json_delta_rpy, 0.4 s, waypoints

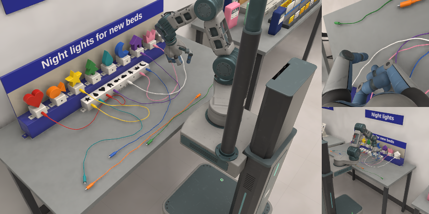R 457 -203 97, -12 -37 -92, 73 59 -34, 18, tips 0 -39 157, -16 0 127, 0 -2 144, 22 0 96. Base. Camera -391 924 1056, 49 -56 -67, -75 -66 0

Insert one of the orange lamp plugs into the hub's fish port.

{"arm": {"position": {"x": -97.1, "y": 55.0, "z": -28.8}, "rotation": {"roll": -2.3, "pitch": 5.4, "yaw": -25.9}, "grip": 0.02, "thumb": {"thumb_x": 0.0, "thumb_y": 0.1, "thumb_z": 0.0}, "index": {"index_x": -1.0, "index_y": 0.0, "index_z": -0.2}, "middle": {"middle_x": 0.0, "middle_y": -8.5, "middle_z": -7.4}, "ring": {"ring_x": 1.0, "ring_y": 0.0, "ring_z": 2.4}}}
